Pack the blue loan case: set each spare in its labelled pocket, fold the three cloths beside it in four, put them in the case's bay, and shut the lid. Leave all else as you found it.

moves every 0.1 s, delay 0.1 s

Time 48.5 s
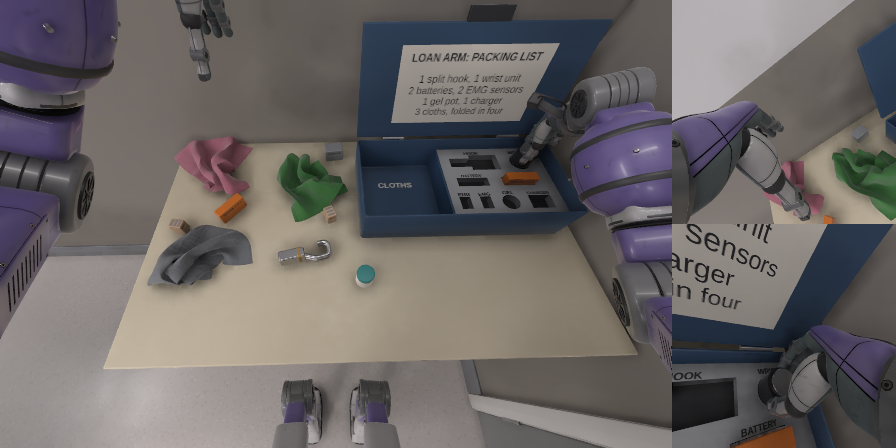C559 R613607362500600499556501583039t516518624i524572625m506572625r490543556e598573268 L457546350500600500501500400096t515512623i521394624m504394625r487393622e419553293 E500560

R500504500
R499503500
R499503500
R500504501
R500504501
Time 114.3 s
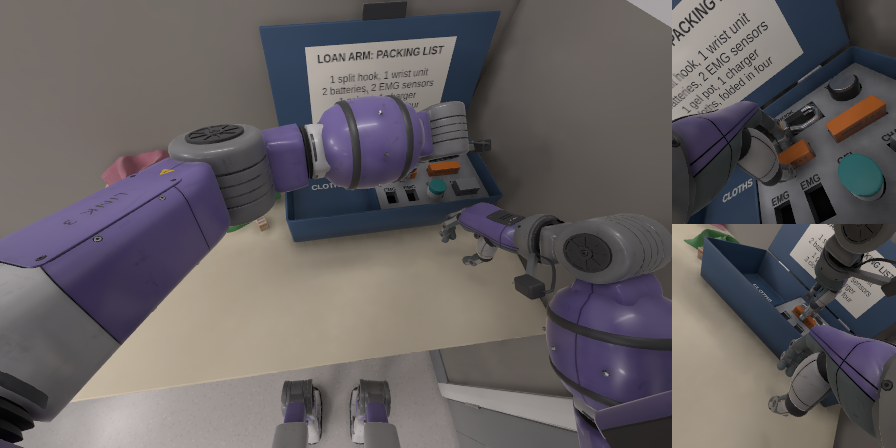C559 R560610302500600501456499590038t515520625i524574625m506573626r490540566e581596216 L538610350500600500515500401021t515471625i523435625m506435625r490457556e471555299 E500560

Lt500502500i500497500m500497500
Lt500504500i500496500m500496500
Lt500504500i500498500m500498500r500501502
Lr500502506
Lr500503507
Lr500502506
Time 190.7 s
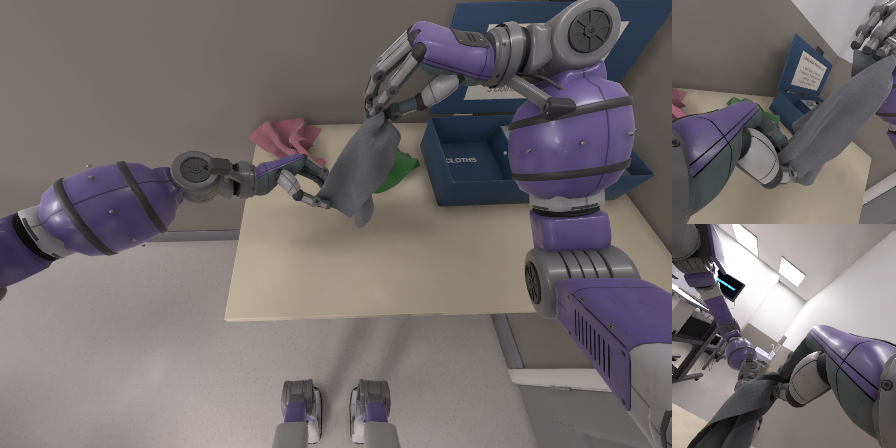C559 R515554327430571496429430496001t516535624i521550626m506552626r487547622e579581276 L497597322582544463459500409015t515471624i521441625m504441625r488440622e396562267 E500560

Lt500495500i500505500m500505500r500505500
Lt500495500i500506500m500505500r500505500
Lt500495500i500506500m500505500r500505500
Lt500495500i500506499m500505500r500505500
Lt500495500i500506499m500506500r500505500
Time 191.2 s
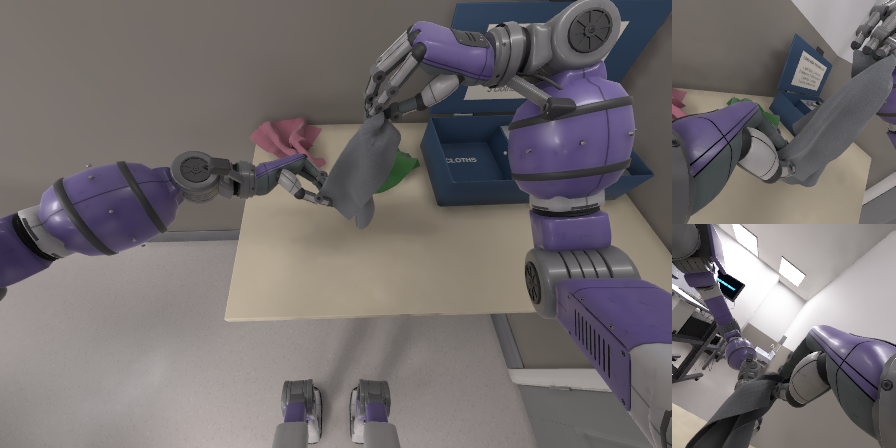C559 R515554327430571496429430496001t516535624i521550626m506552626r487547622e579581276 L497597322582544463459500409001t515464625i521449626m504448626r488448622e396562267 E500560

Lt500495500r500505500
Lt500493499m500504499
Lt500490497i499506498m500503498
Lt502478492i498512495m500507496
Lt503468485i498518491m501510494
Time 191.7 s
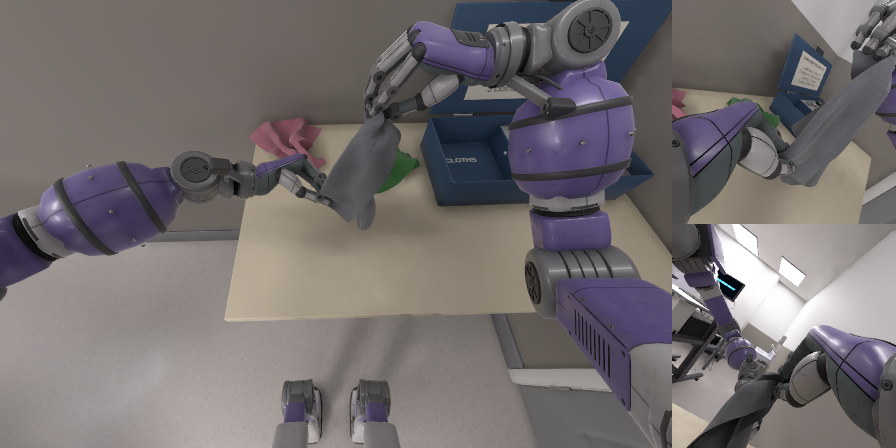C559 R515554327430571496429430496001t516535624i521550626m506552626r487547622e579581276 L497597322582544463459500409000t515464625i520450626m504452626r488453622e396562267 E500560

Lt504466483i498521490m501510494
Lt504466484i499521490
Lt504467484
hold
hold
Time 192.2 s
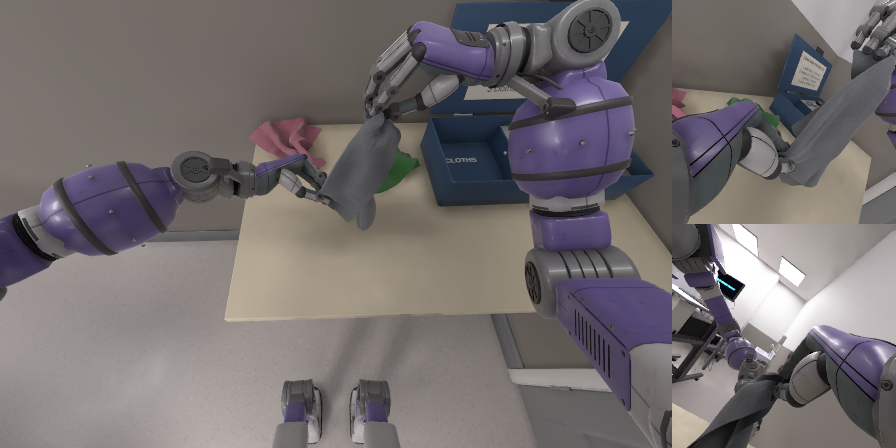C559 R515554327430571496429430496001t516535624i521550626m506552626r487547622e579581276 L497597322582544463459500409000t516462625i522450626m507451626r488453622e396562267 E500560

hold
hold
hold
hold
hold
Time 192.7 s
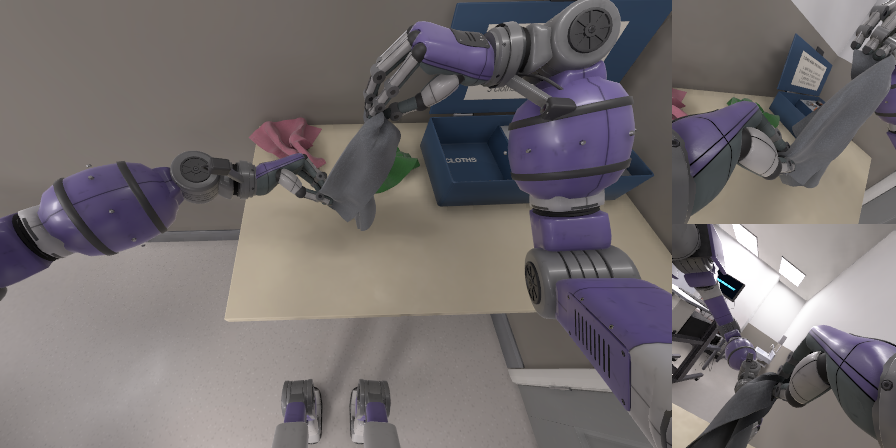C559 R515554327430571496429430496001t516535624i521550626m506552626r487547622e579581276 L497597322582544463459500409000t516462625i522450626m507451626r488453622e396562267 E500560

hold
hold
R500502499500500499500 L496499500502500501500
R499505498500501498500 L492499499504501503500
R498507496499503496500 L487497498506502506500
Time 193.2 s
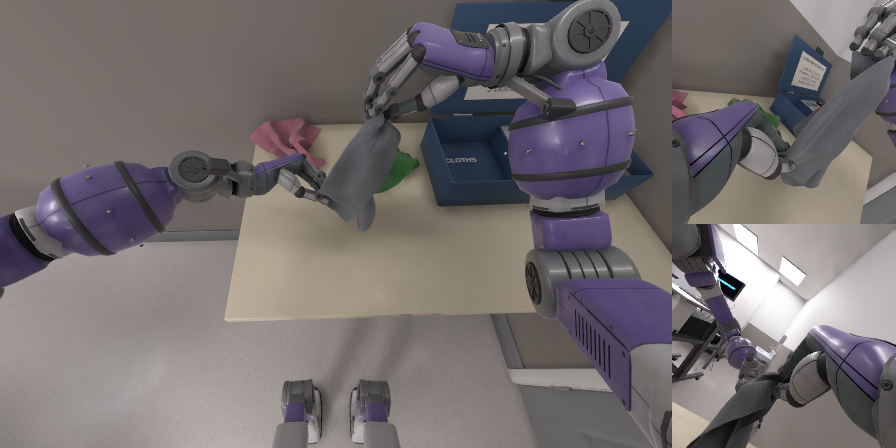C559 R515555326431572496428431496001t516535624i521550626m506552626r487547622e579581276 L496597322581547464459502409000t516462625i522450626m507451626r488453622e395561266 E500560

R498508495499504495500 L484496497508503508500e489483498
R498509494500505494500 L482495497510503509500e488481497
R498510494500505494500 L481495497510504509500
R498510494500505494500 L481494497511504509500
R497509494500505494500 L482494496511504509500
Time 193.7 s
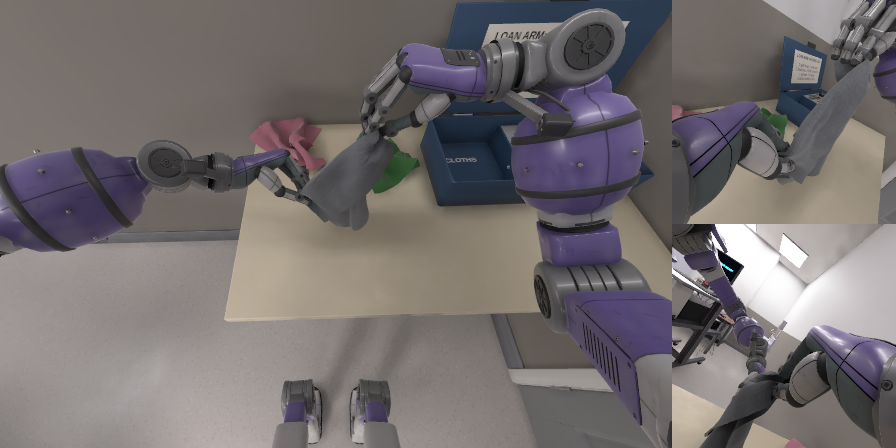C559 R514560323438579502421438503001t516535624i521550626m506552626r487547622e582582272 L486595321570565470453510413000t516462625i522450626m507451626r488453622e389552263 E500560

R496510493500505494500 L482493495511504510500
R496510493500505494500 L483493495510503510500
R496509493499505494500 L484493495510503509500
R496508493499505494500 L484493495511503509500
R495508493499505493500 L485493495511502509500
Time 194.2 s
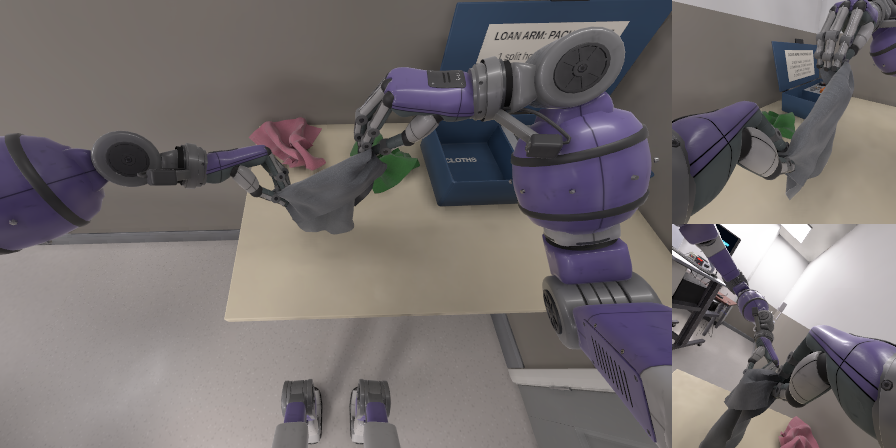C559 R512565320448585506416448511001t516535624i521550626m506552626r487547622e585583268 L476592318555581481445518418000t516462625i522450626m507452626r488453622e383544258 E500560

R495509493499505493500 L485492494511501509500
R494508493499505493500 L485492493511501509500
R494508493498505493500 L486492493511501509500
R493508493498505493500 L487491492512500509500
R493508493498505493500 L487491492512500509500
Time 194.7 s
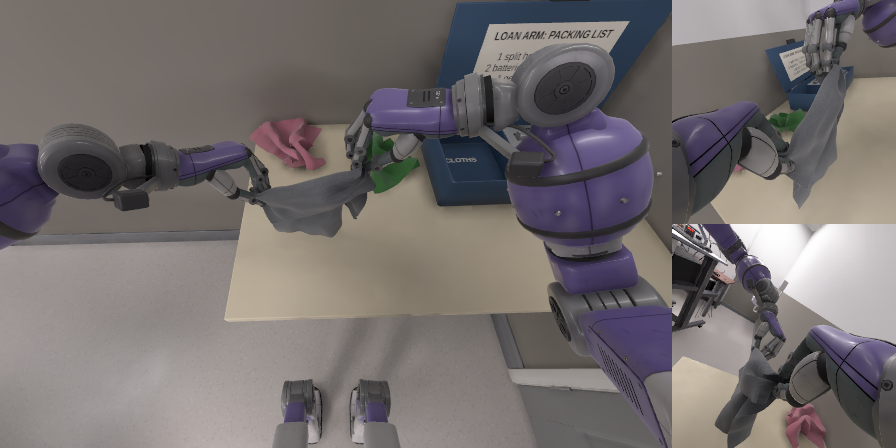C559 R509570316460591508411460521001t516535624i521550626m506552626r487547622e586583267 L468588316540591499440525424000t516462625i522450626m507452626r488453622e379537249 E500560

R492507492498505493500 L487491491511501509500
R492507492499505493500 L488491491511501509500
R492507493499504494500 L489491492510501508500
R493506494499504495500 L491492492509501507500
R494505495499503495500 L493493493508500506500
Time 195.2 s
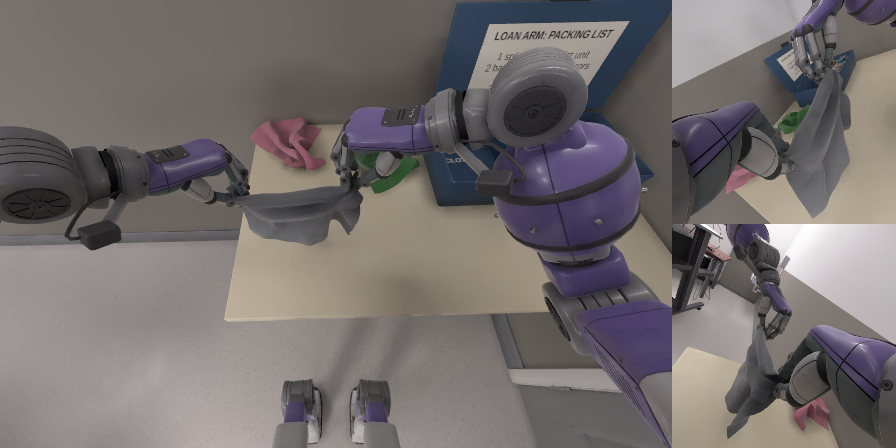C559 R506574312472596509409471530001t516535624i521550626m506552626r487547622e585583268 L461583312526595517435530430000t516462625i522450626m507452625r488453622e376531240 E500560

R495503496499502496500 L495495495506500505500
L497497498
hold
L500500500
hold
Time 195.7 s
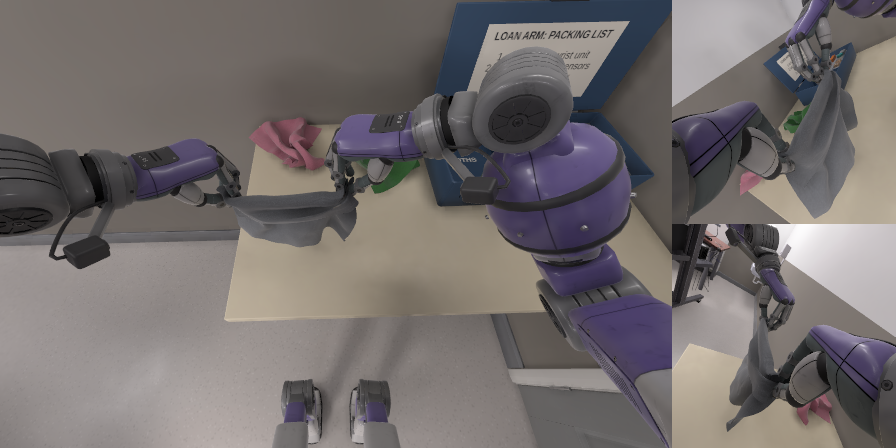C559 R504575311476597509409474531001t516535624i521550626m506552626r487547622e584583269 L459582311521595522434531431000t516462625i522450626m507452625r488453622e376530238 E500560

R500501500500501500500
L500500500501500500500
R500500499
hold
hold
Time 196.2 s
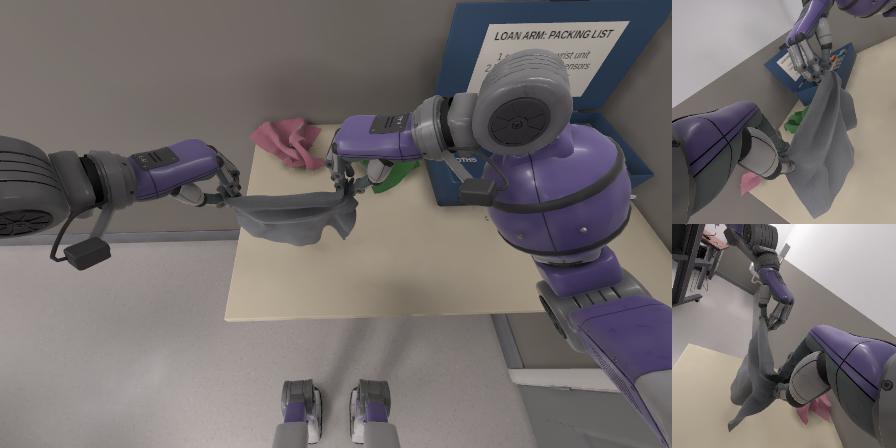C559 R504575311476597509409474532001t516535624i521550626m506552626r487547622e584583269 L459582311521595523434531432000t516462625i522450626m507452625r488453622e376529238 E500560

hold
hold
hold
hold
hold
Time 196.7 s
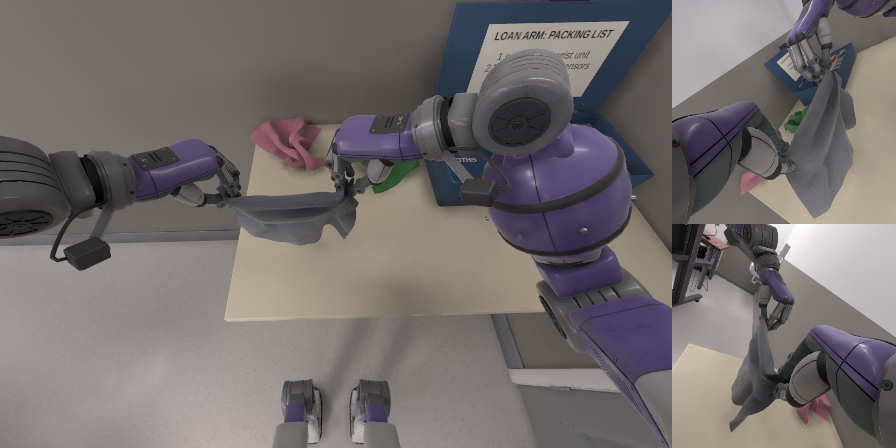C559 R504575311476597509409474532001t516535624i521550626m506552626r487547622e584583269 L459582311521595523434531432000t516462625i522450626m507452625r488453622e376529238 E500560

hold
hold
hold
hold
hold
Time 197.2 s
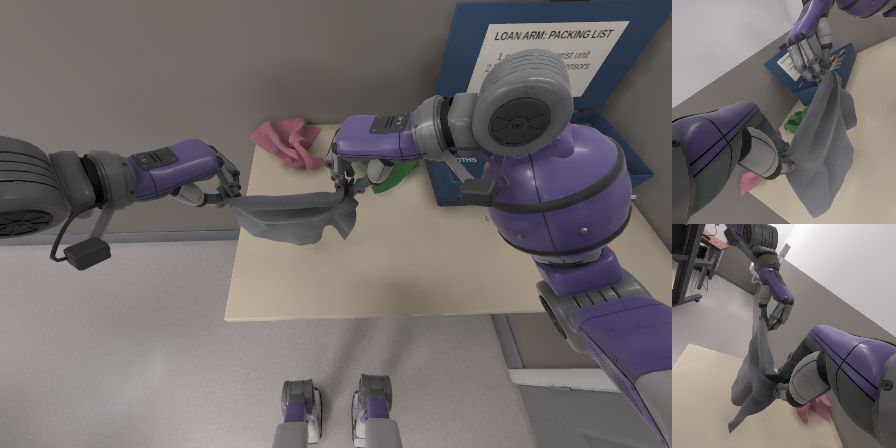C559 R504575311476597509409474532001t516535624i521550626m506552626r487547622e584583269 L459582311521595523434531432000t516462625i522450626m507452625r488453622e376529238 E500560

hold
B498498500
B489493501
B478485503
B469478504
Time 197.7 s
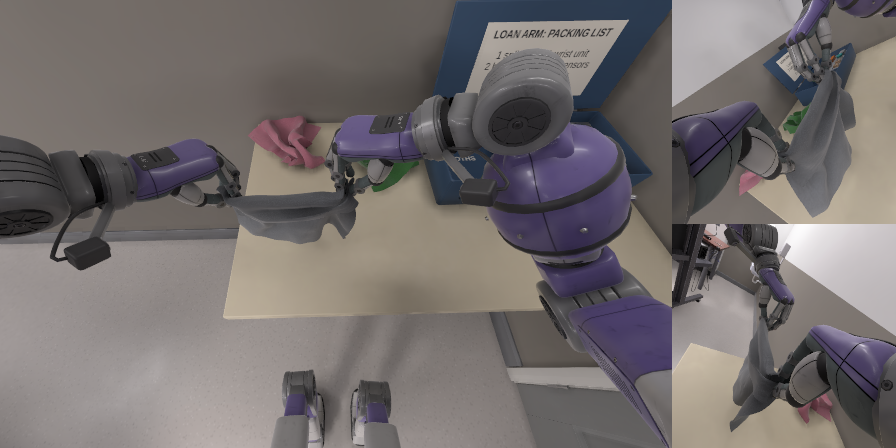C560 R505575311476597508409475532001t516535624i521550626m506552626r487547622e584583268 L460582310522595522434531432000t516462625i522450626m507452625r488453622e376529237 E500560

B468477503
B475483502
R499501503
hold
hold
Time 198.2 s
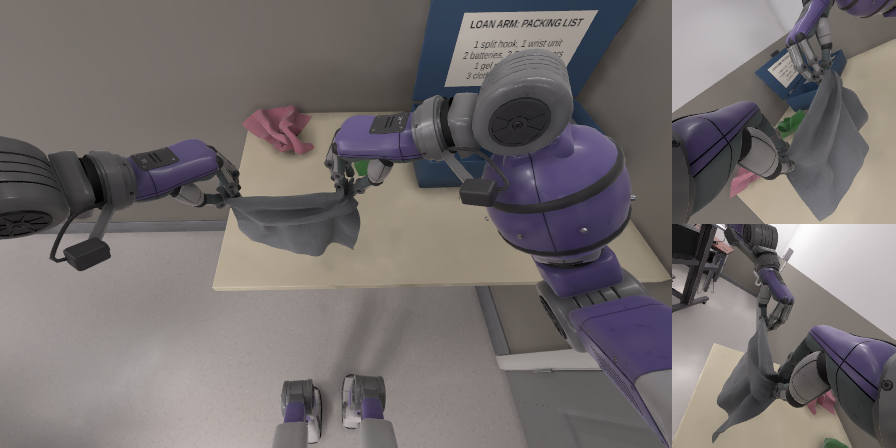C559 R505575311476597509409474532001t516535624i521550626m506552626r487547622e584583269 L459582311521595523434531432000t516462625i522450626m507452625r488453622e376530238 E500560

hold
hold
hold
hold
hold
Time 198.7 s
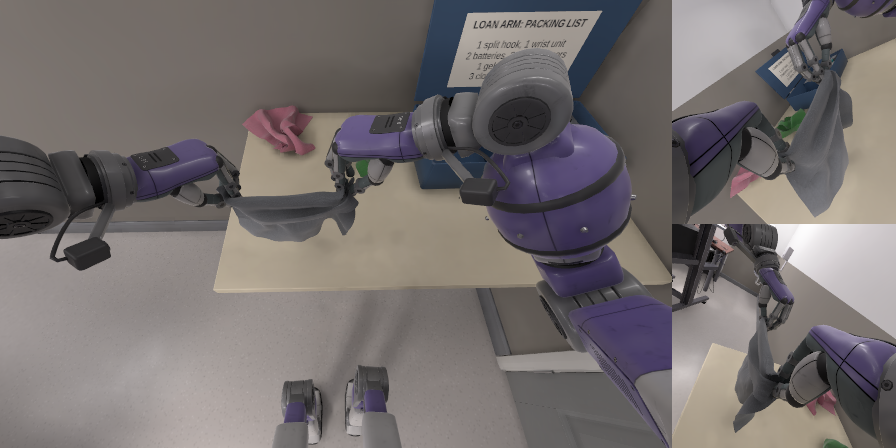C559 R505575311476597509409474532001t516535624i521550626m506552626r487547622e584583269 L459582311521595523434531432000t516462625i522450626m507452625r488453622e376529238 E500560

hold
hold
hold
hold
hold
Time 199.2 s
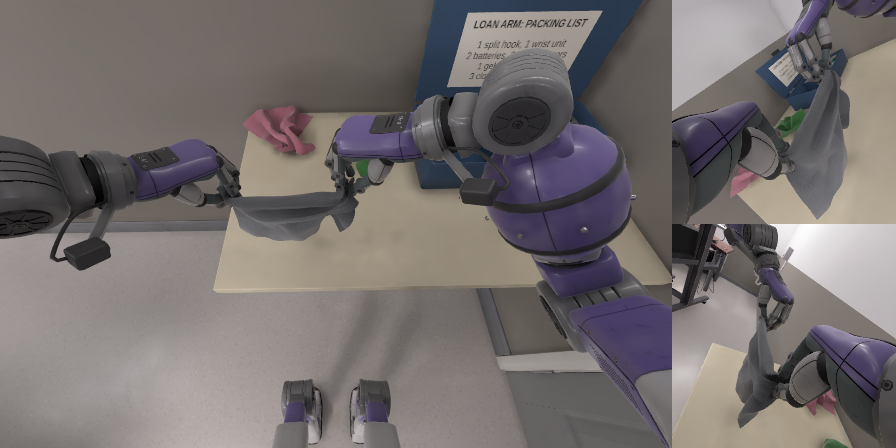C559 R505575311476597509409474532001t516535624i521550626m506552626r487547622e584583269 L459582311521595523434531432000t516462625i522450626m507452625r488453622e376529238 E500560

hold
hold
hold
hold
hold
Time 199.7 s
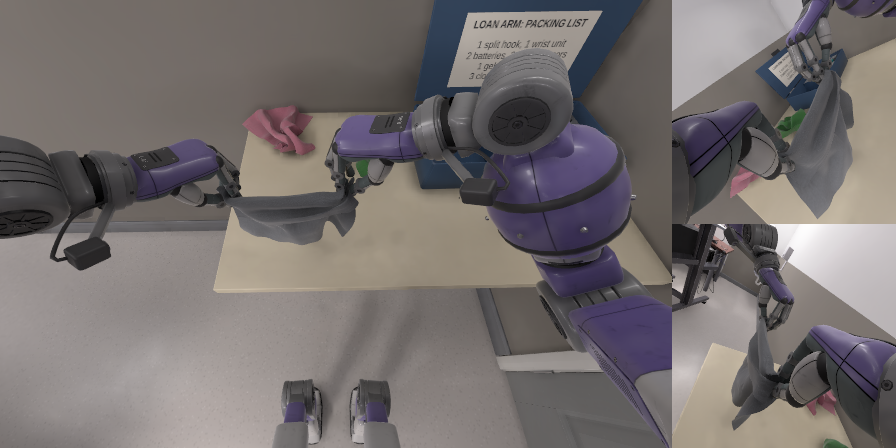C559 R505575311476597509409474532001t516535624i521550626m506552626r487547622e584583269 L459582311521595523434531432000t516462625i522450626m507452625r488453622e376529238 E500560

hold
hold
hold
hold
hold
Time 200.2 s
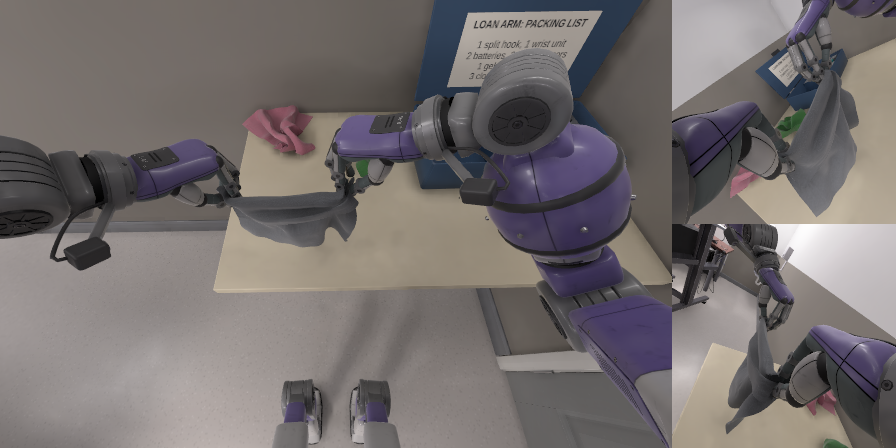C559 R505575311476597509409474532001t516535624i521550626m506552626r487547622e584583269 L459582311521595523434531432000t516462625i522450626m507452625r488453622e376529238 E500560

hold
hold
hold
hold
hold
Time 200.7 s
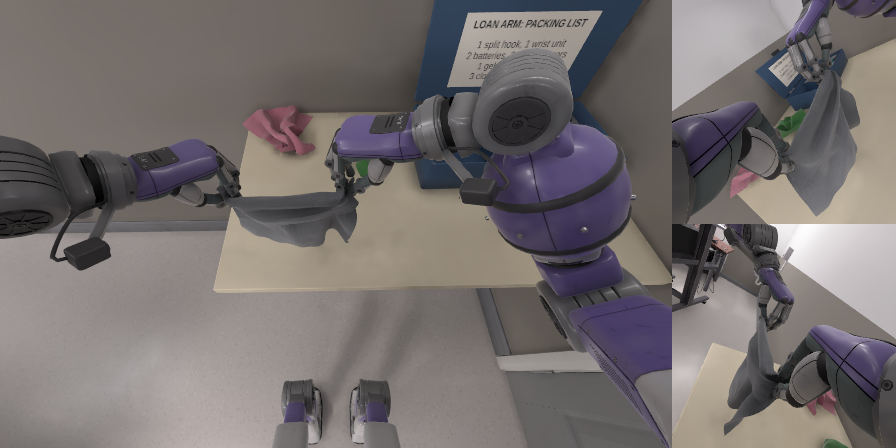C559 R505575311476597509409474532001t516535624i521550626m506552626r487547622e584583269 L459582311521595523434531432000t516462625i522450626m507452625r488453622e376529238 E500560

hold
hold
hold
hold
hold
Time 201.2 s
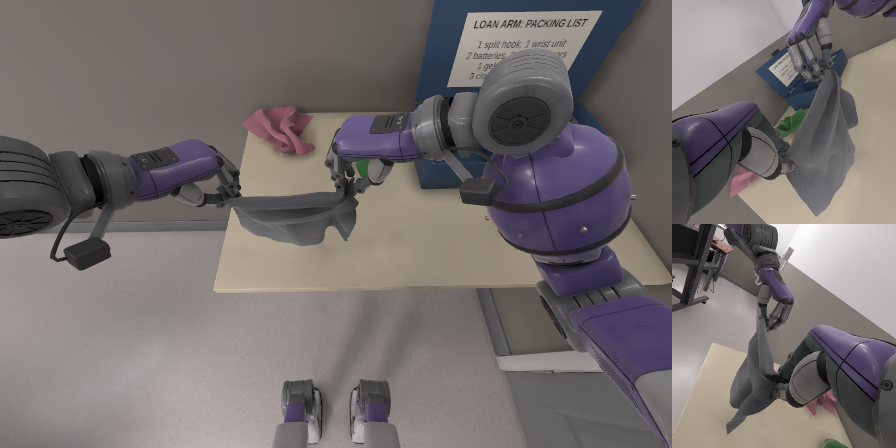C559 R505575311476597509409474532001t516535624i521550626m506552626r487547622e584583269 L459582311521595523434531432000t516462625i522450626m507452625r488453622e376529238 E500560

hold
hold
hold
hold
hold
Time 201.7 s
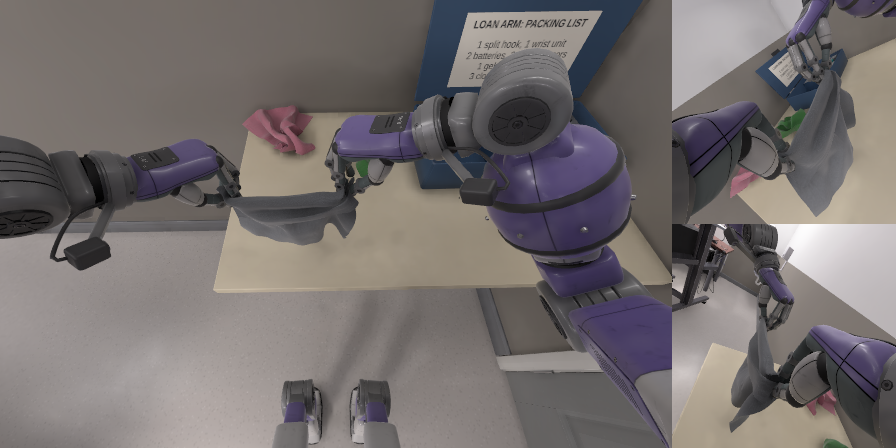C559 R505575311476597509409474532001t516535624i521550626m506552626r487547622e584583269 L459582311521595523434531432000t516462625i522450626m507452625r488453622e376529238 E500560

hold
hold
hold
hold
hold
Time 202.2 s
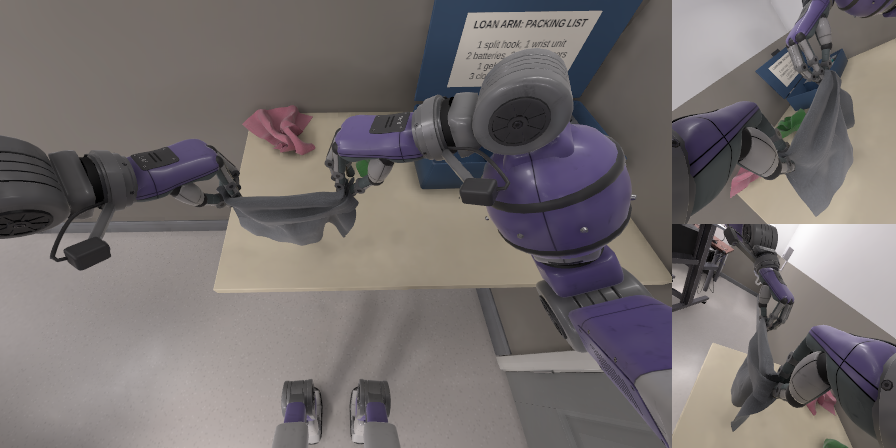C559 R505575311476597509409474532001t516535624i521550626m506552626r487547622e584583269 L459582311521595523434531432000t516462625i522450626m507452625r488453622e376529238 E500560

hold
hold
hold
hold
hold
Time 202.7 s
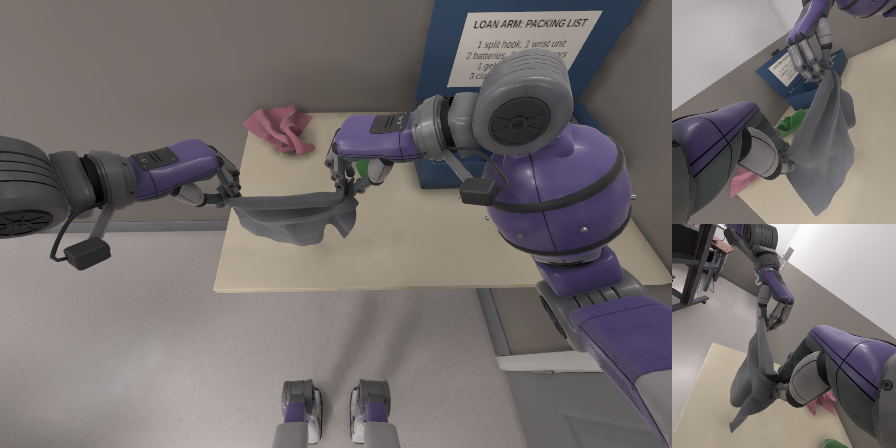C559 R505575311476597509409474532001t516535624i521550626m506552626r487547622e584583269 L459582311521595523434531432000t516462625i522450626m507452625r488453622e376529238 E500560

hold
hold
hold
hold
hold
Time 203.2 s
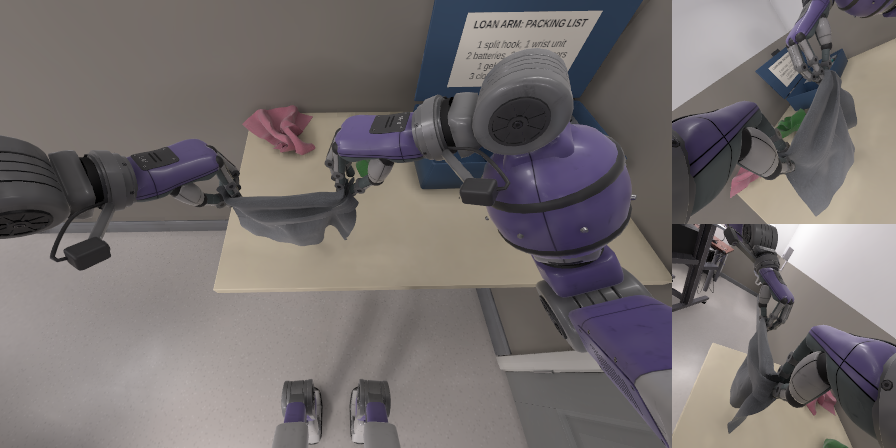C559 R505575311476597509409474532001t516535624i521550626m506552626r487547622e584583269 L459582311521595523434531432000t516462625i522450626m507452625r488453622e376529238 E500560

hold
R500504501 L499501501
R499509502500500499500 L497502502499500501500
R499515503499500498500 L496504503498501502500
R498517504499500498500 L495506505498501502500
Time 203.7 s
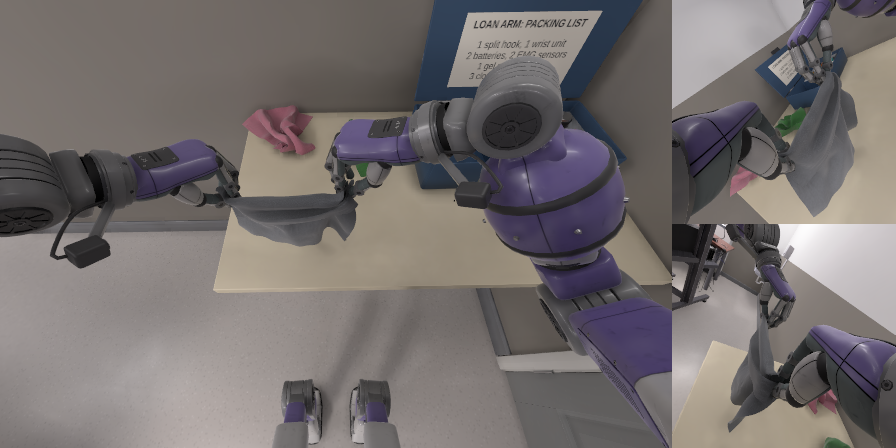C559 R504579312477597508409476532001t516535624i521550626m506552626r487547622e584584268 L458583311520596521433529432000t516462625i522450626m507452625r488453622e376530238 E500560

R498519506499500497500 L495508507498500502500
R498520507499500497500 L496509508498500502500
R498519508499501497500 L497510510498499502500
R499518510499501498500 L497512511498498502500
R498517512499501498500 L498514512498497502500
